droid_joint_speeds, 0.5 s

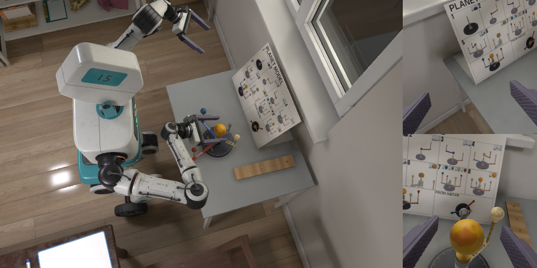R joints 89 23 -106 130 19 -92 -75, 496 -30 190, 87 12 -48, 14 -99 0, 100. L joints 143 -2 126 118 -86 -69 54, 482 402 266, 69 -27 -68, -33 -94 4, 128. Torso joints 287. Base. Camera 296 -583 1646, 7 35 -93, 99 -14 3

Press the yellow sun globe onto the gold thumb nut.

[0.38, 0.47, 0.44, 0.27, 0.84, 0.11, -0.37, 0.22, 0.00, 0.00, 0.00, 0.00, 0.00, 0.00, 0.00, 0.00, 0.000, 0.000, 0.000, 0.000]
